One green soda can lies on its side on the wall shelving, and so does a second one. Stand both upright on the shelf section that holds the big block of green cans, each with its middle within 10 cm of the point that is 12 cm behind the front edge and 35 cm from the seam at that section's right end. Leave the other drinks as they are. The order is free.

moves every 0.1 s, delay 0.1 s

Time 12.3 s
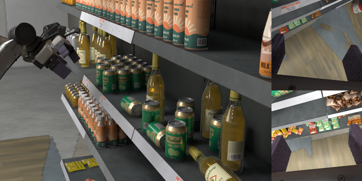C516 R440577577568569526529507405094e362600527 L424593712557563446467458416094e355602795

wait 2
R500500503501499500500
R501499507502497499500
R502499512502495498500
R502499518503493498500e507503503
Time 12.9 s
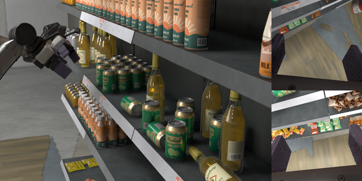C516 R441577580568568529533508406094e363600527 L424593712557563446467458416094e355602795

R502498523505490497500e509505504
R502496528506488496500e510505504
R501495532507487496500e511504504
R500493536508485495500e512504505
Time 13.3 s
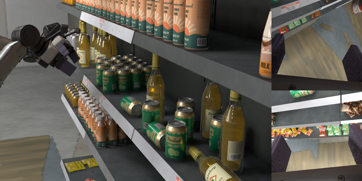C516 R441576591565562545547513413094e367602528 L424593712557563446467458416094e355602795

R498491540510483494500e513506506
R496488544512481493500e515506507
R493485547513480492500e517505508
R490482549514478491500e519504509
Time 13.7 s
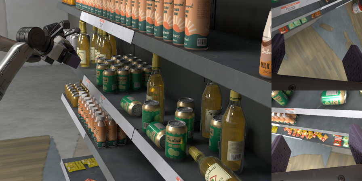C516 R440571609555547569569520431094e373603531 L424593712557563446467458416094e355602795

R486479550515477491500e520503509
R483474549517477490500e521502509
R481470547520477489500e522502511
R480467544522478488500e522501511
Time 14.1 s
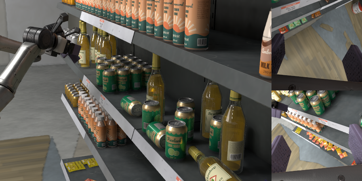C516 R433561629534522591590521461094e382603535 L424594712557563446467458416094e355602795

R480465539523481489500e523499512
R481463535524483490500e523498511
R484462529525487491500e523496512
R489463525526491493500e523494513
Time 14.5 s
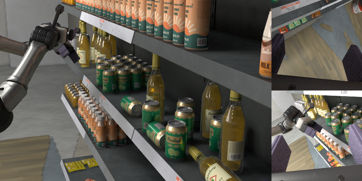C516 R426546643512487598598515490094e391601539 L424593712557563446467458416094e355602795

R494466521525495496500e522493512
R500469518523498499500e522491512
R507473515520502502500e521489511
R513479514517507505500
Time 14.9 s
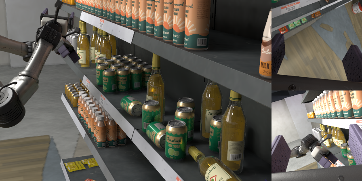C516 R425534651508456590599515498094e400597544 L424593712557563446467458416094e355601795

R518486513513511507500e518485508
R522494513509513508500
R527502513505516509500e516483508
R528508512501518510500e515482508
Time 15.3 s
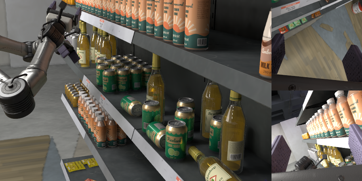C516 R434530657528446579595526484094e408591547 L424593712557563446467458416094e355602795

R529515510496519511500
R529521508492520511500
R528526505489521511500
R525530503486520510500e508481504
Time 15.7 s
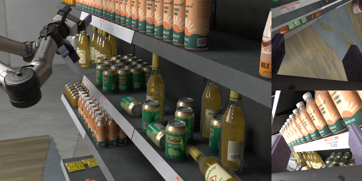C516 R446538660557460572582537456094e412583550 L424593712557563446467458416094e355602795

R523533499484519510500e506480503
R521534495482519509500e505480502
R517534493481517509500e504482501
R514533491480516509500e504484501
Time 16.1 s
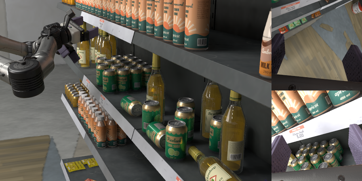C516 R454552659578484560562532428094e415575551 L424593712557563446467458416094e355602795

R512531488481515508500e503484501
R509528487482513507500e502485501
R507525486483511507500e501487500
R505522487484509506500e501490501
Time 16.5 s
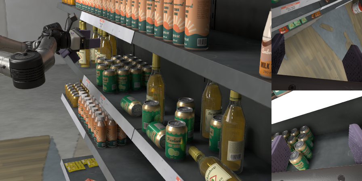C516 R458564654589507546544516412094e415569551 L424593712557562446467458416094e354601795

R504519488486508505500e502492502
R502515489488507504500e502493501
R502512491491505504500e502496501
R501508493494504503500e501497500
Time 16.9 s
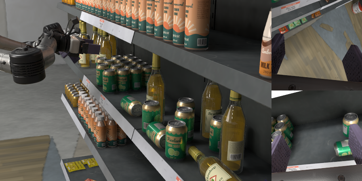C516 R460571649592520535535502406094e416567552 L424593712557563446467458416094e355602795

R501504496e500498500
Re501499500
R500501500499500500500
R500500500
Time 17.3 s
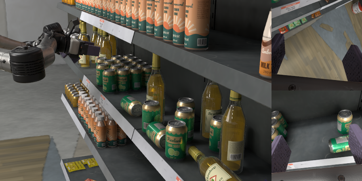C516 R460572648592522532533500406094e416567552 L424594712557563446467458416094e354601795

hold
B500499500
B500490500
B500475500
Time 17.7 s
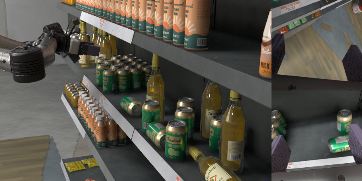C516 R460572648592522532533500406094e416566551 L424593711557563447467458416094e355601794

R501499498500500500500 B500459500
R501499496 B500449500
B500448500
B500454500
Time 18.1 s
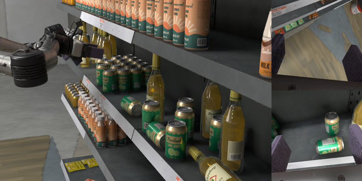C516 R466571629592522532533500406094e422566533 L431593693557562446467458416094e361601777

B500469500
hold
R499501503
hold
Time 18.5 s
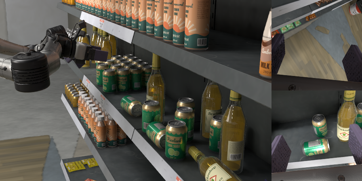C516 R469572622592522532533500406094e425566525 L434594685557563446467458416094e364601769

hold
hold
hold
hold
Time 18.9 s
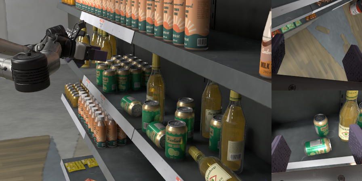C516 R469572622592522532533500406094e425566526 L433593686557563446467458416094e364601769

R500503501501501502500 L499500504502498500500
R501506501503502505500 L499500509504496500500
R502510503505505510500 L498500516507493499500
R503514504507507513500 L497501523510491499500
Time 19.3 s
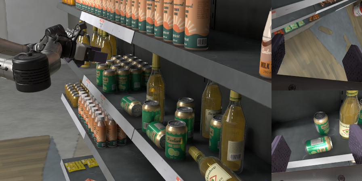C516 R469574623591527530530506405094e426567527 L433594689560565453471463412094e363600771

R503517505508507515500 L496501527512489499500
R503519505509507516497 L495500530513488499500
R502519504509508517500 L495500531513487499500
R502518505509508517500 L495500531513487499500
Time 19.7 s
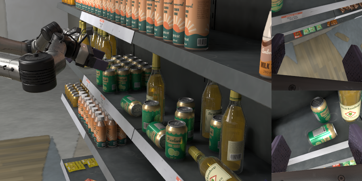C516 R470581625586544525516522404094e430568532 L431594701567570475486479403094e359595775

R502518505509508517500 L495501531513487499500
R502518505509508517500 L494500530513487499500
R502518505509508517500 L494500529513488500500
R502518506509508517500 L495499526512489499500
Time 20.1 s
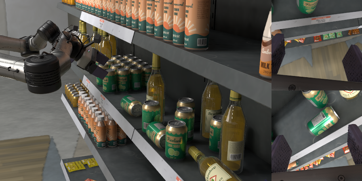C516 R471588626578558522501535406091e431570535 L429594712570572498502495400094e357592777

R502518506508508517500 L497500519509492499500
R502517506508508516500 L498500513506494500500
R502518505509508516500 L499500507
R501518506509508517497
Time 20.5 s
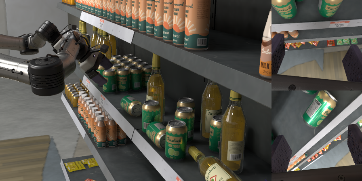C516 R472596629563574522478545413091e434573538 L428594719569571514513507401094e355589779

R501517506509508517500
R501517506509507517500
R501517506509507516500
R501517506509508516500
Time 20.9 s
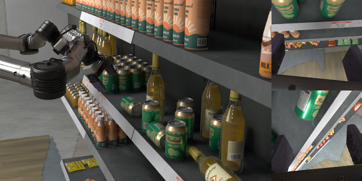C516 R473603632546584527458547423088e434577540 L427594720569571513513507401094e355589779

R501517507509508517500e501507503
R502517506509508517500e501506503
R502516506509508517500
R501516507509508516497
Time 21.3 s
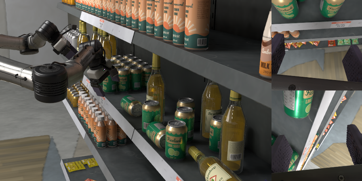C516 R473610634529590533438544435088e435580542 L427594719569571513513506401094e355589779

R504514508509508516500
R508513508509508517497
R517509510509508517500
R526506513509508516500
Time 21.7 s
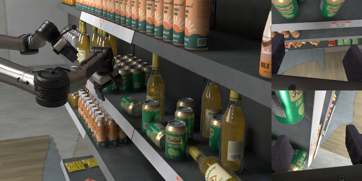C516 R477615638511590542422534448085e436584545 L427594719569571513513506401094e355589779

R532502515509507515500 L500500500
R533500514508507514500
R527499510506505511500
R518499507504504507500
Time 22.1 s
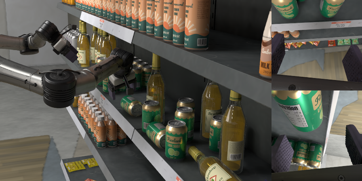C516 R489616643498586552412523459085e440587556 L427594719569571514513507401094e355589779

R509500503502502503500
hold
R500500500500500500500
hold
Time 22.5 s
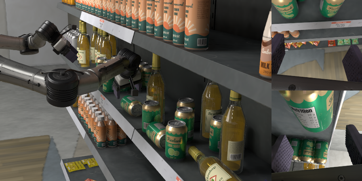C516 R491616644496585553411521461085e440587558 L427594719569571513513506401094e355589779

R500501501
R501507501
R503515501
R504523502
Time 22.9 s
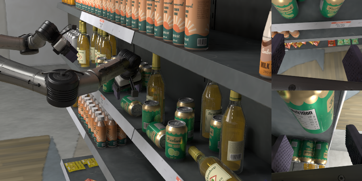C516 R492618644496585553410521461085e440588558 L427594719569571513513506401094e355589779

R505527502e499508505
R504526502
R504520501
R503514501
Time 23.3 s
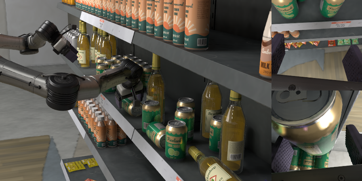C516 R494628645496585553410521461085e440592561 L427594719569571513513507401094e355589779

R502509501
R501505501
hold
hold
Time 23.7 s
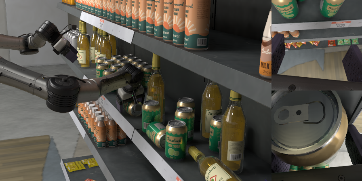C516 R494631646496585553411521460085e440593562 L427594719569571513513507401094e355589779

R500500499500500500460
R500500499500500500460
R500500500500500500460
hold
